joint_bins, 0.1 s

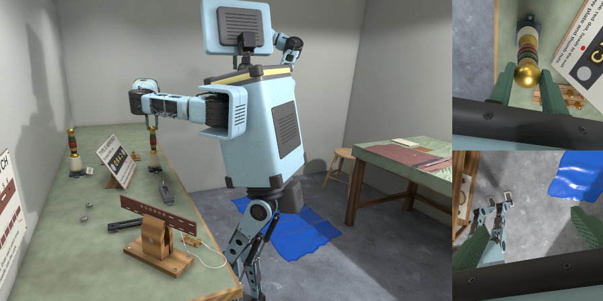R joints 20 131 20 96 135 -105 18, 326 -427 542, 0 0 -100, 0 -100 0, 110. L joints 106 13 -86 68 -91 93 -165, 565 61 240, 1 -1 -100, 65 76 0, 33. Torso joints 483. Base. Camera -532 1085 625, 50 -80 -33, -84 -54 2

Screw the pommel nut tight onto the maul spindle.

128 128 128 128 128 128 128 255 128 128 128 128 128 128 128 47 128 128 128 128
